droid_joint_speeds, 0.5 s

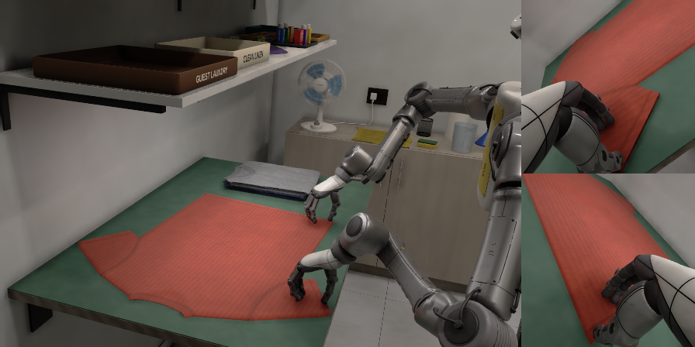R joints 59 65 -102 112 15 -28 73, 571 -217 20, 0 0 -100, 82 57 0, 42, tips 14 22 134, 25 80 135, 6 80 135, -11 80 131. L joints 4 47 -42 130 5 -76 59, 469 255 20, 0 0 -100, -100 0 0, 42, tips 14 -22 134, 25 -80 135, 6 -80 135, -11 -81 131. Torso joints 771. Base. Camera 227 1342 720, 33 -88 -33, -93 -37 6

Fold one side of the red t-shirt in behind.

[-0.01, -0.01, 0.00, -0.01, -0.01, 0.00, 0.00, 0.60, 0.000, 0.000, 0.000, 0.000, 0.000, 0.000, 0.000, 0.000, 0.000, 0.000, 0.000, 0.000, 0.00, 0.00, 0.00, -0.01, -0.01, 0.01, 0.00, 0.59, 0.000, 0.000, 0.000, 0.000, 0.000, 0.000, 0.000, 0.000, 0.000, 0.000, 0.000, 0.000, 0.000, 0.000, 0.000, 0.000]
